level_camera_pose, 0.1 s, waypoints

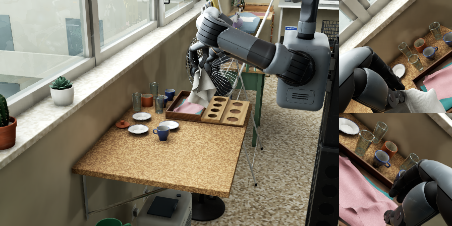R 163 652 1993, 0 100 -3, -97 1 22, 23, tips 17 27 123, 25 67 125, 6 67 125, -14 67 121. L 133 516 1782, 1 100 3, 94 0 -33, 0, tips 17 -37 123, 24 -51 125, 6 -52 125, -13 -47 121. Base. Camera 794, 0 39 92, 100 0 0
R541663748500600497403501522023t500500500i500500500m500500500r500500500 L533629695501600503594500467000t500500500i500500500m500500500r500500500 B500500500

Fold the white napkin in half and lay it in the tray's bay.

R542663746500600496403501523023r501499500 L536629685502600502594499467000t504468484i498521490m500511494
